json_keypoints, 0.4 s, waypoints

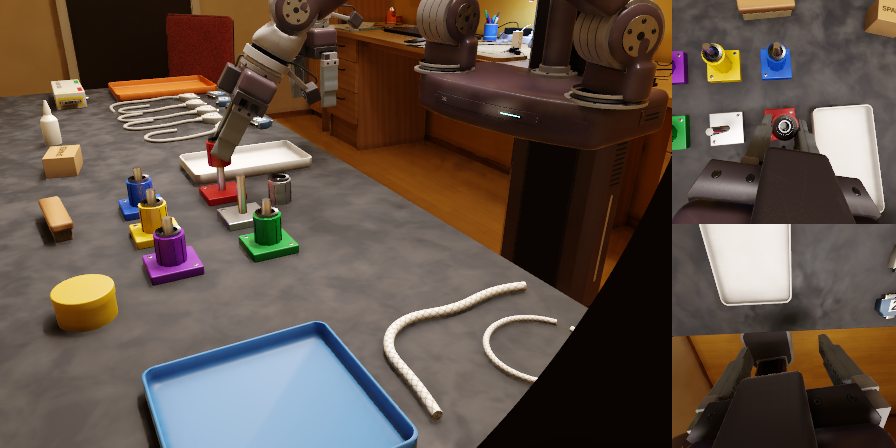R 395 -198 104, 0 0 -100, 0 -100 0, 94. L 647 -59 81, 47 -19 -86, -37 -93 1, 34. Camera 980 721 328, -52 -75 -41, -82 57 0
{"right": {"points": [395.7, -198.2, 224.1, 395.4, -141.1, 104.2, 395.4, -255.1, 104.1]}, "left": {"points": [590.4, -35.9, 184.2, 636.7, -84.1, 81.0, 656.7, -34.5, 80.7]}}

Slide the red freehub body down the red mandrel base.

{"right": {"points": [395.6, -197.6, 224.1, 395.5, -140.6, 104.2, 395.5, -254.6, 104.1]}, "left": {"points": [590.2, -36.2, 150.9, 643.0, -68.7, 47.6, 650.4, -50.1, 47.5]}}
